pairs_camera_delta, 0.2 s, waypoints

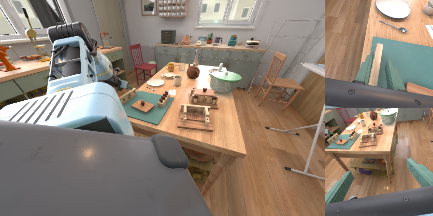R 288 213 -60, 6 -23 97, 100 0 -6, 110. L -252 -154 852, 34 10 94, 90 26 -35, 28. Base. Head 69 37. Camera 489, 0 -80 -60

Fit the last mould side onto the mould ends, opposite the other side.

R: position x=+0 y=+0 z=+0 | L: position x=+0 y=+9 z=+10 rotation rx=+0.5 ry=+0.3 rz=-0.4
